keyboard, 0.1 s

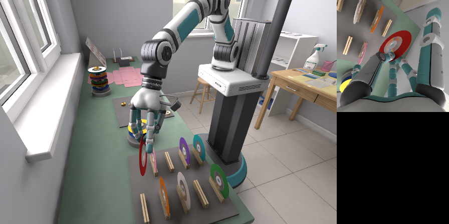R -70 347 396, -16 90 -42, -99 -13 10, 0, tips 0 -5 146, 99 -32 141, 7 7 147, -5 6 150, -97 -32 141. Base. Camera 606, 1 54 84, 100 -2 0

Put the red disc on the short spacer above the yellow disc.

> w14 k2 e2 l2 little 5 2 4
